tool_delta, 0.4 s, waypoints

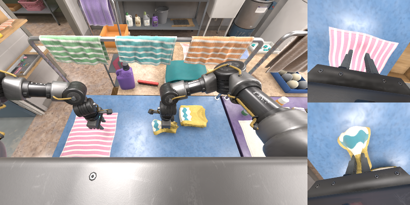R 66 688 268, 0 100 0, 1 0 100, 14. L -310 664 258, 0 100 0, -1 0 -100, 36. Base. Head 0 58. Camera 1626, 0 85 53, 100 0 0

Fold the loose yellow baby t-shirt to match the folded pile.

R492503469500500500497 L500500500500500500500 B500500500 E500500
